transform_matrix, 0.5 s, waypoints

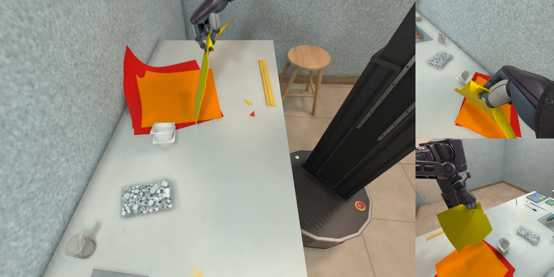R 381 -385 287, 7 16 -98, 81 -59 -4, 0, tips 14 35 102, 14 42 103, 6 38 53, -8 36 47, -18 35 43. Camera 676 17 564, -33 -50 -80, -78 62 -6
matrix: 0.583 0.810 0.066 0.381 0.795 -0.585 0.162 -0.385 0.170 -0.042 -0.985 0.287; gripper: 0.000; thumb: 0.014 0.035 0.102; index: 0.014 0.042 0.103; middle: 0.006 0.038 0.053; ring: -0.008 0.036 0.047; little: -0.018 0.035 0.043

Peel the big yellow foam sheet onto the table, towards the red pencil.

matrix: 0.562 0.825 0.064 0.446 0.801 -0.561 0.209 -0.275 0.209 -0.066 -0.976 0.273; thumb: 0.019 0.069 0.078; index: 0.023 0.010 0.078; middle: 0.006 0.037 0.053; ring: -0.009 0.036 0.047; little: -0.018 0.034 0.043
